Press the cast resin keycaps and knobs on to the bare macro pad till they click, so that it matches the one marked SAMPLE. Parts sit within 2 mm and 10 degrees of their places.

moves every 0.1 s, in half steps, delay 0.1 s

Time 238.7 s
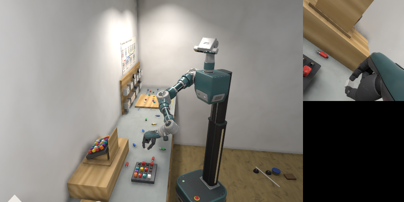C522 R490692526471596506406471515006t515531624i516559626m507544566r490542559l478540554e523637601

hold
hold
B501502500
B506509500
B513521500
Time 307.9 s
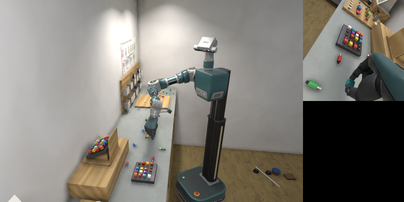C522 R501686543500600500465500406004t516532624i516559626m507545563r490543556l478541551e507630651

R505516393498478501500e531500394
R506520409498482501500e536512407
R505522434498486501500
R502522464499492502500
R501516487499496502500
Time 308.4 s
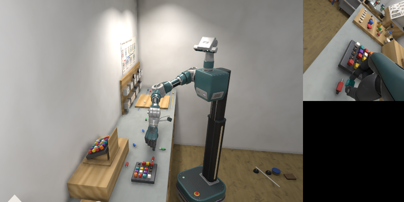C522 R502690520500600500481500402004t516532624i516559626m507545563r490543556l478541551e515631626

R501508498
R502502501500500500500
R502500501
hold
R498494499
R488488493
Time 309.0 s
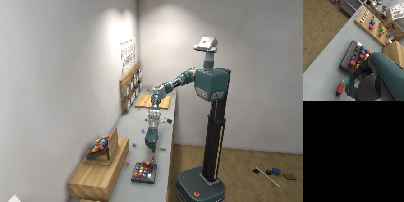C522 R502692519500600499482499402004t516532624i516559626m507545563r490543556l478541551e517632624

R485484490
R490490493
R499496498
hold
hold
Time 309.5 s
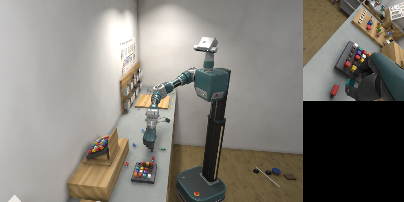C522 R499690517500600499482499402004t516532624i516559626m507545563r490543556l478541551e517631622

hold
hold
R503500503
R504502505
R502502506
hold
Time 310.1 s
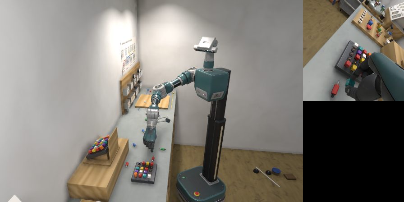C522 R499690518500600499482499402004t516532624i516559626m507545563r490543556l478541551e517631622

hold
hold
B503504500
B510515500
B519528500
B526540500
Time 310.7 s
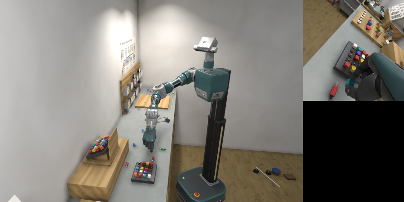C522 R498690515500600499482499402004t516532624i516559626m507545563r490543556l478541551e517631620

B530546501
B529546500
B525538500
R503494510500500500500 B518527500
R505494509t501518494 B509512500
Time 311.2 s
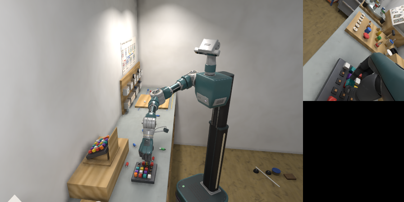C522 R494691487500600500482500402004t516532624i516559626m507545563r490543556l478541551e512631595

hold
hold
hold
hold
hold
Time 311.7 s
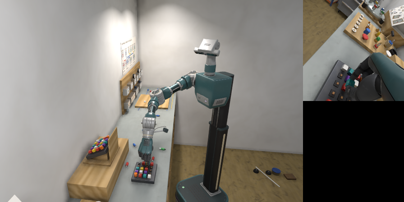C522 R494690487500600499482499402004t515532624i516559626m507545563r490543556l478541551e511631591

hold
hold
hold
hold
hold
R519510501
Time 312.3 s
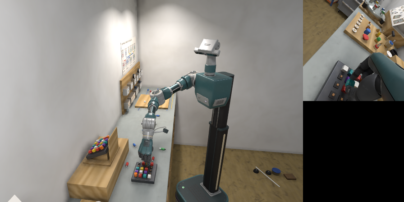C522 R494690486500600500482500402004t515532624i516559626m507545563r490543556l478541551e512631591

R532522502
R528528503
R513524503502500499500
R504516501
hold
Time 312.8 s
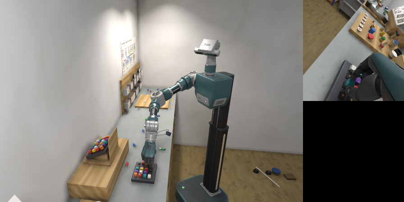C522 R498696487500600500482501402004t515532624i516559626m507545563r490543556l478541551e512634591

R502500501
hold
R502500501
R499510496498498501500
R496518495498496501500
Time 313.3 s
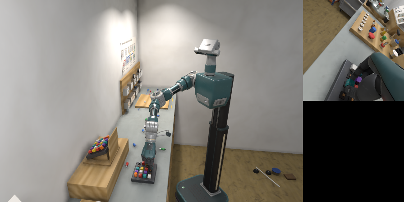C522 R498696487500600500482500402004t515532624i516559626m507545563r490543556l478541551e513635591

R497518497
R499512498
R502508499
R502506501
R502508501
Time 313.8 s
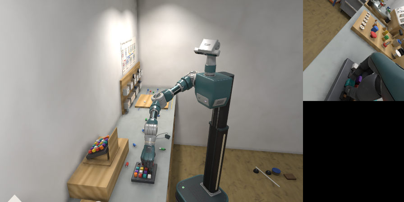C522 R497700486500600500484500401004t515532624i516559626m507545563r490543556l478541551e514637589

R502510501
R504506499
hold
R504500501
R504494501
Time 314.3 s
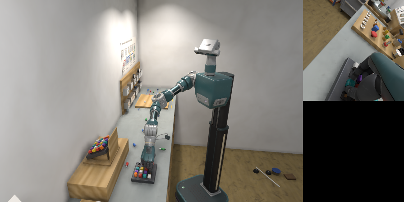C522 R497701486500600500484500401004t515532624i516559626m507545563r490543556l478541551e515638589

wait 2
Rt502514496i502487496
Rt501505499i501496499
Rt500499500i500501500
Rt500499500
Rt500498500i500501500
Rt500498500i499502500
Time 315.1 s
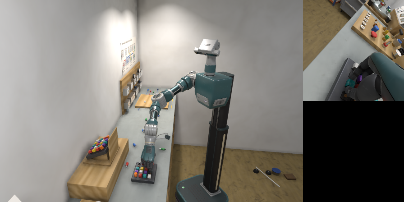C522 R497701486500600500484500401007t515530625i516561626m507545563r490543556l478541551e514637590

Rt500496499i499505499m500500502r500499501l500499501
Rr500499502l501498503
Rt501499500i500503500m500499507r500498506l501498505
Rm500499504r500499504l500499503
R502496501m499499507r500497504l500500502
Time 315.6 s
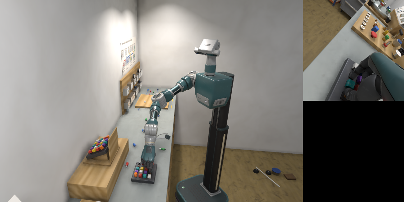C522 R497701486500600500484500401013t515527624i515566625m507544566r490542559l479540554e514637589

R502488501t500501500i500499500m499500505r500498503l500500502
R501476504m499500505r500499503
R497462519501508502500m500500502r500500502
R495452541501516502500m500500501r500500502l501500502e465470545
R491454571500522500500r500501502
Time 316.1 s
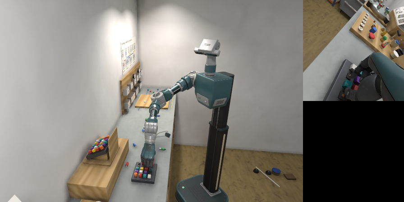C522 R497696487500600500482500402012t515528624i515566626m506543573r490539564l478539557e512635592

R487462595499526498500
R484472608500530500500l500500501
R485480612500530500500
R487490611502528499500e482496600
R490498613501528498500e489494603
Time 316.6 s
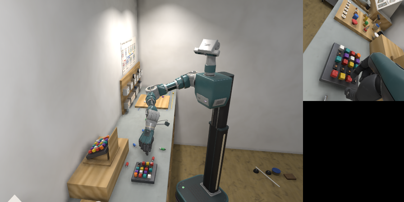C522 R493687511499600499459499409012t515528624i515566626m506543574r490540566l479539559e502631616

R492500612502530499500
R492502612502530499500
R491500610502528499500
R492502612502528499500
R494500612502530499500e519490597
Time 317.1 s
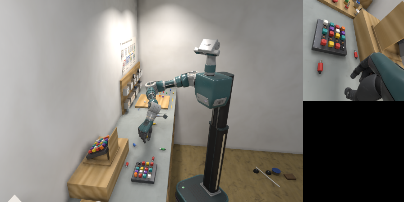C522 R490686540499600499437499422012t515528624i515566626m506543574r490540566l479539559e502631643

R496500611500530500500
R496500611500528500500
R498502613502528499500
R498498611502528499500
R500500612502530499500
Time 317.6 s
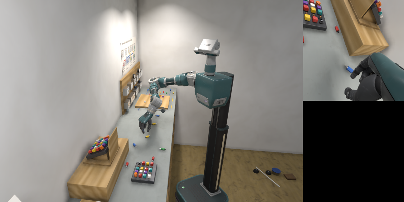C522 R488687570499600499419499441012t515528624i515566626m506543574r490540566l479539559e510629668

R502500612502530499500e551470586
R502500612500528500500
R501498610500528500500
R504500611502528499500
R506500610502530499500
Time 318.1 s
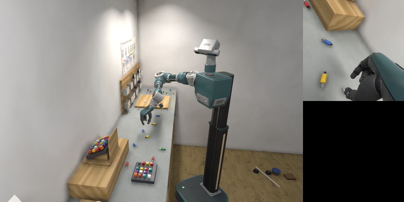C522 R488687600499600499406499465012t515528624i515566626m506543574r490540566l479539559e524622690

R506500612500530500500
R508498612500528500500
R510498611502528499500
R510498609502528499500
R510500609500530500500
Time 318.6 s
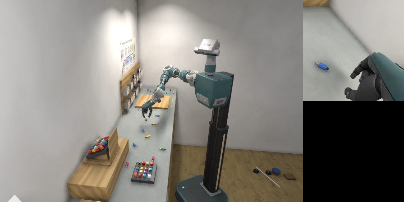C522 R490686630499600500400499490012t515528624i515566626m506543574r490540566l479539559e544611706

R510500611500530500500e579456530
R513500613500530500500
R515498612500528500500
R516500612502528499500
R516500610502528499500
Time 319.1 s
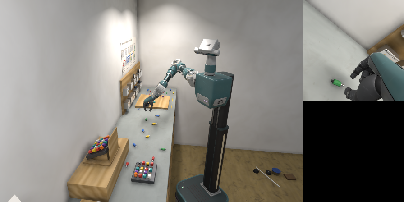C522 R492686660499600500401499517012t515528624i515566626m506543574r490540566l479539559e564599713

R516500610500530500500
R518498609500530500500
R520498611500530500500e552478500
R520500611502528499500
R520500611502528499500
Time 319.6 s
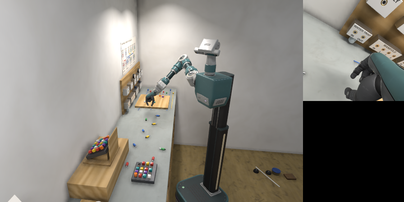C522 R497686689500600500409500542012t515528624i515566626m506543574r490540566l479539559e578591713

R522500608502530499500
R522498608500530500500
R524500608500528500500
R526498609502528499500
R526498607502530499500
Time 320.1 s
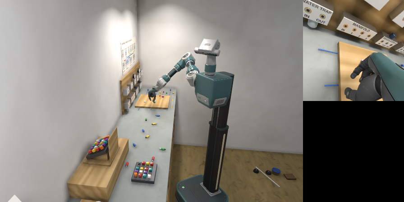C522 R503686718500600500423500564012t515528624i515566626m506543574r490540566l479539559e586586712

R526498609500530500500
R528500608500530500500e496502501
R530500608502528499500
R529500606502528499500
R531500605502530499500
